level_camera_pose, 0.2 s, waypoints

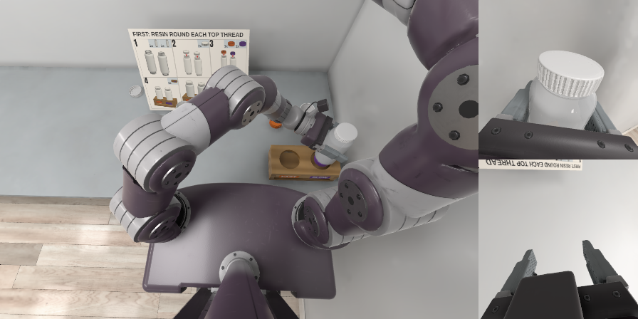R -8 220 514, -58 37 73, -82 -21 -54, 78. L 310 555 263, 87 16 -46, -47 0 -88, 70. Base. Head 2 68. Camera 769, 0 93 38, 100 0 0
R498555378442537573418479446078 L577639316587516454453500412070 B500500500 E500500

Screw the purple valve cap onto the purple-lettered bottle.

R498555379442538573418480446078 L577650316587516454454500411061 E501500
